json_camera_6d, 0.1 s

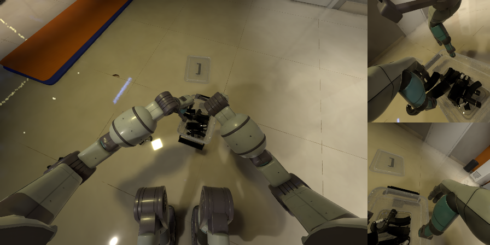R 200 -91 771, -1 36 93, 67 -69 27, 90, tips 21 2 153, 30 113 155, 6 113 155. L 12 -72 768, 0 38 93, -60 74 -30, 53, tips 22 -19 153, 30 -95 154, 6 -90 155. Base. Head 0 69. Camera 917, 0 -36 -93
{"right": {"position": [0.200, -0.091, 0.771], "rotation": [-0.744, -0.626, 0.233, 0.668, -0.693, 0.271], "gripper": 0.090, "thumb": [0.021, 0.002, 0.153], "index": [0.030, 0.113, 0.155], "middle": [0.006, 0.113, 0.155]}, "left": {"position": [0.012, -0.072, 0.768], "rotation": [0.801, 0.556, -0.222, -0.599, 0.742, -0.303], "gripper": 0.053, "thumb": [0.022, -0.019, 0.153], "index": [0.030, -0.095, 0.154], "middle": [0.006, -0.090, 0.155]}, "base": [0.000, 0.000, 0.000], "head": [0.001, 1.199]}

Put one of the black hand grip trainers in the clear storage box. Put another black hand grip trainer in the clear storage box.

{"right": {"position": [0.252, -0.113, 0.779], "rotation": [-0.631, -0.725, 0.278, 0.776, -0.589, 0.224], "gripper": 0.091, "thumb": [0.021, 0.002, 0.153], "index": [0.030, 0.113, 0.155], "middle": [0.006, 0.113, 0.155]}, "left": {"position": [0.067, -0.084, 0.772], "rotation": [0.801, 0.558, -0.219, -0.599, 0.743, -0.298], "gripper": 0.038, "thumb": [0.024, -0.045, 0.148], "index": [0.030, -0.078, 0.151], "middle": [0.007, -0.080, 0.152]}, "base": [0.000, 0.000, 0.000], "head": [0.004, 1.198]}
